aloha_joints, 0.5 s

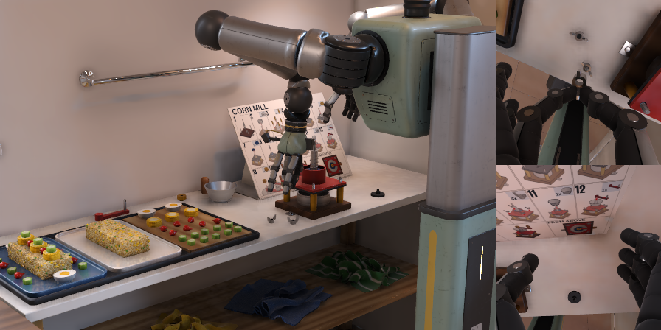R joints 114 51 -118 106 -68 0 -126, 577 -297 216, 25 0 -97, 0 -100 0, 91, tips 0 -55 145, 23 54 147, 0 54 147, -23 54 147. L joints 102 24 -118 132 -71 -5 -56, 353 127 120, 1 9 -100, 35 -93 -8, 0, tips 0 9 144, 23 -78 145, 0 -7 146, -23 -79 145. Torso joints 756. Base. Camera -1203 1620 748, 73 -63 -26, -65 -76 0
[1.788, 0.421, -2.051, 2.297, -1.235, -0.092, -0.972, 0.00, 0.000, 0.009, 0.144, 0.023, -0.078, 0.145, 0.000, -0.007, 0.146, -0.023, -0.079, 0.145, 1.987, 0.890, -2.064, 1.853, -1.190, -0.002, -2.205, 0.73, 0.000, -0.055, 0.145, 0.023, 0.054, 0.147, 0.000, 0.054, 0.147, -0.023, 0.054, 0.147, 0.756, 0.000, 0.000, 0.000]

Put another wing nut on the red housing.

[1.767, 0.252, -1.927, 2.243, -1.212, -0.047, -0.559, 0.00, 0.000, -0.003, 0.139, 0.023, -0.078, 0.145, 0.000, 0.011, 0.137, -0.023, -0.078, 0.145, 1.987, 0.890, -2.064, 1.854, -1.191, -0.002, -2.204, 0.73, 0.000, -0.055, 0.145, 0.023, 0.054, 0.147, 0.000, 0.055, 0.147, -0.023, 0.054, 0.147, 0.756, 0.000, 0.000, 0.000]
